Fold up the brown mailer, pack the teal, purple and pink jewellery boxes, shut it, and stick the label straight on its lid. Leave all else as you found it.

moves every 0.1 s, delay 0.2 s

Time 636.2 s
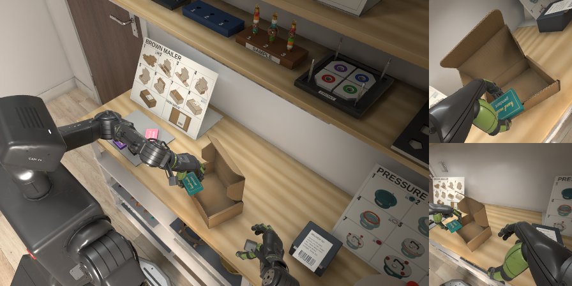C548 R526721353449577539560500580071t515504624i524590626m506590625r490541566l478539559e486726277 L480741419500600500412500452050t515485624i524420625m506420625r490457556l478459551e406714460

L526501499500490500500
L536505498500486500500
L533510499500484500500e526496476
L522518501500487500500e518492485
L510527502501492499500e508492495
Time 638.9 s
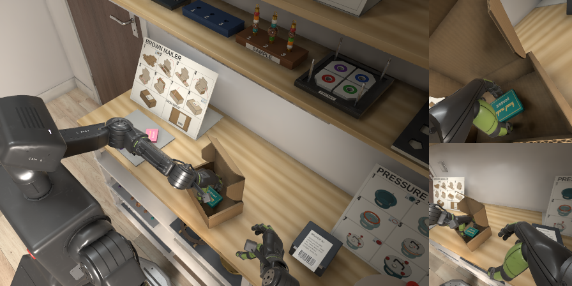C548 R526721353449577539560500580071t515504624i524590626m506590625r490541566l478539559e486726277 L496760419500600500428500431065t515493624i524413625m507413625r490460565l479461559e417711450

L497468500500502500500e505473507
L494471499500505500500e500483507
L490476498500510500500e494488511
L478483500500512500500e485492518
L462491503500511500500e475499524
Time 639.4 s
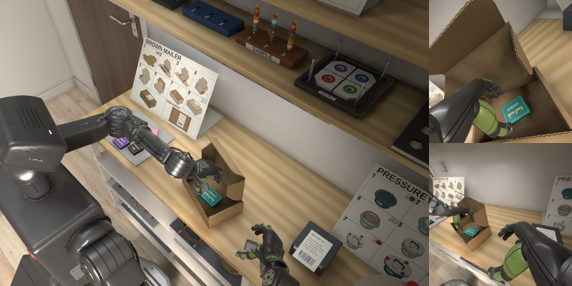C548 R526721353449577539560500580071t515504624i524590626m506590625r490541566l478539559e486726277 L495744419500600500424500435065t515493624i524413625m507413625r490460566l479461560e417700455

L455496511499509500500t500499500i500501500m500501500e467500528
L459499520499505500500
L466499530t500496500i500502500m500502500
L473499538500499501500t501485499i499507500m500507499r500500498l500499498
L477499544500497501500t500498500i500501500m500501500r499500500l500499500
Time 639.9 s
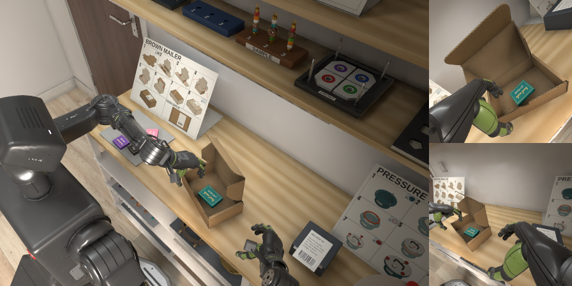C548 R525721354449577539560500580071t515504624i524590626m506590625r490541566l478539559e486726277 L474741427501600500415501448063t515492624i524414625m507414625r490460566l479461560e399700469

L477498546500496501500t501488499i500507500m500507499r500500499l500500499e459494518
L476499545500497500500t500502500i500503500m500503500r500500501l500500501e458493515
L475499543500497500500t500493500i500504500m500504500l501500500e458494512
L469500537500497500500t500497500
L461502527500497500500t500499500i500499500m500499500
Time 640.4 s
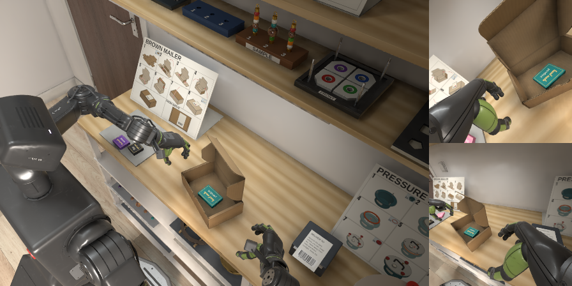C548 R525721354449577539560500580071t515504624i524590626m506590625r490541566l478539559e486726277 L461741451500600500418500443046t515482624i523421625m506421625r490460565l479461559e376698478

L455504521501497500500t500507500i500497500m500497500
L454504519500497500500t499509500l500500501
L454504519500497500500t500509500i500496500m500496500
L453504520500497500500t500505500e445489492
L452504520500497501500t500504500i500497500m500497500
